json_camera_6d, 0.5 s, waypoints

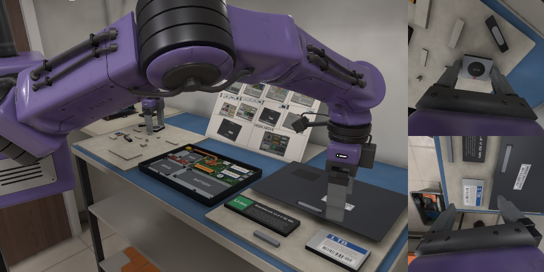R 256 118 594, 4 94 34, 52 -32 80, 94. L -207 -44 1352, 4 94 35, 46 -33 82, 71. Base. Camera 445, -4 -94 -35
{"right": {"position": [0.256, 0.118, 0.594], "rotation": [-0.855, -0.142, 0.498, 0.516, -0.316, 0.796], "gripper": 0.094}, "left": {"position": [-0.207, -0.044, 1.352], "rotation": [-0.886, -0.125, 0.446, 0.461, -0.331, 0.824], "gripper": 0.071}, "base": [0.000, 0.000, 0.000]}

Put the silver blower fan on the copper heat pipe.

{"right": {"position": [0.256, 0.118, 0.594], "rotation": [-0.855, -0.142, 0.498, 0.516, -0.316, 0.796], "gripper": 0.094}, "left": {"position": [-0.207, -0.049, 1.350], "rotation": [-0.886, -0.123, 0.446, 0.461, -0.325, 0.826], "gripper": 0.054}, "base": [0.000, 0.000, 0.000]}
